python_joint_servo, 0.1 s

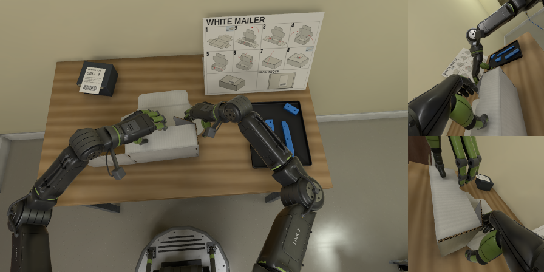R joints 65 37 -59 80 88 -67 -11, 556 -125 96, -17 17 -97, 66 75 1, 54, tips 15 12 125, 20 79 125, 4 82 125, -12 83 121, -28 84 109. L joints 56 28 -44 107 62 -67 -4, 513 9 182, 24 -22 -95, -45 84 -31, 58, tips 18 -10 123, 21 -82 126, 4 -82 125, -13 -83 122, -27 -84 109. Torso joints 425. Base. Camera 207 -127 938, 35 -3 -93, -7 -100 0
right.servo_j([1.143, 0.646, -1.029, 1.397, 1.543, -1.168, -0.188])
right.gripper.move(0.054)
right.move_thumb(0.015, 0.012, 0.125)
right.move_index(0.020, 0.079, 0.125)
right.move_middle(0.004, 0.082, 0.125)
right.move_ring(-0.012, 0.083, 0.121)
right.move_little(-0.028, 0.084, 0.109)
left.servo_j([0.983, 0.488, -0.771, 1.860, 1.087, -1.173, -0.067])
left.gripper.move(0.058)
left.move_thumb(0.018, -0.010, 0.123)
left.move_index(0.021, -0.082, 0.126)
left.move_middle(0.004, -0.082, 0.125)
left.move_ring(-0.013, -0.083, 0.122)
left.move_little(-0.027, -0.084, 0.109)
torso.move(0.425)
base.move(0.000, 0.000, 0.000)

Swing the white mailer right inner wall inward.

right.servo_j([1.136, 0.569, -1.009, 1.243, 1.678, -1.262, -0.361])
right.gripper.move(0.056)
right.move_index(0.022, 0.083, 0.125)
right.move_ring(-0.012, 0.083, 0.122)
right.move_little(-0.027, 0.085, 0.110)
left.servo_j([0.951, 0.494, -0.773, 1.861, 1.082, -1.144, -0.081])
left.gripper.move(0.067)
left.move_thumb(0.021, 0.000, 0.123)
